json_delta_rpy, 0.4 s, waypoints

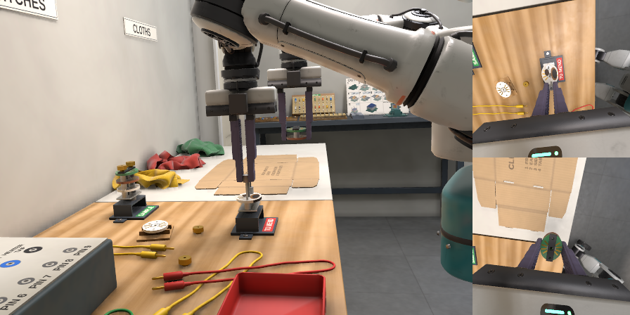R 528 -243 152, 0 0 -100, -91 -40 0, 49. L 489 55 114, 0 0 -100, -91 -41 0, 10. Base. Camera 15 770 294, 56 -81 -17, -83 -56 -6

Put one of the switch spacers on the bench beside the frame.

{"right": {"position": {"x": 0.0, "y": -0.2, "z": 0.4}, "rotation": {"roll": 0.1, "pitch": 0.0, "yaw": 0.0}, "grip": 0.35}, "left": {"position": {"x": -23.7, "y": -3.0, "z": 31.2}, "rotation": {"roll": 0.5, "pitch": -0.1, "yaw": -0.4}, "grip": 0.00}, "base": {"forward": 0.0, "left": -0.1, "turn_left": 0.0}}
